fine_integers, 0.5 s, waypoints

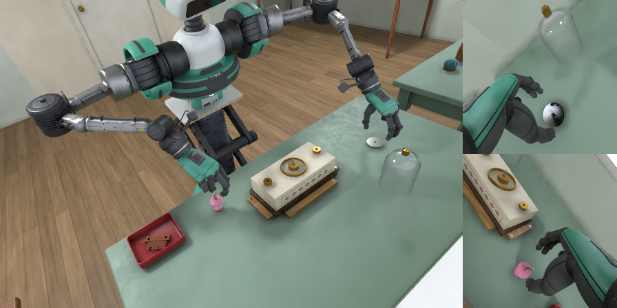R 439 -238 105, 0 -1 -100, 91 42 -1, 56, tips 15 11 125, 24 82 125, 6 82 125, -10 41 66, -22 39 60. L 570 325 59, 1 0 -100, -100 -1 -1, 68, tips 15 -5 124, 24 -88 125, 6 -88 125, -10 -40 66, -21 -39 59. Base. Camera 966 -426 674, -68 35 -64, 56 81 -16
43949,-23791,10476,16846,26512,-100,5568,1500,1124,12450,2381,8196,12522,629,8188,12530,-1004,4058,6572,-2158,3864,5994,57022,32517,5888,-22238,22036,-151,6811,1515,-496,12429,2383,-8819,12506,628,-8796,12503,-1012,-4013,6581,-2123,-3923,5946,0,0,0

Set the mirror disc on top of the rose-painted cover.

43771,-23970,2858,16835,26518,-99,5578,1548,1051,12440,2379,8236,12521,633,8190,12529,-1008,4037,6503,-2131,3857,5996,56979,32588,1575,-22200,22043,-122,6789,1523,-506,12432,2400,-8767,12549,606,-8863,12475,-1016,-4016,6599,-2166,-3952,5928,4,0,4
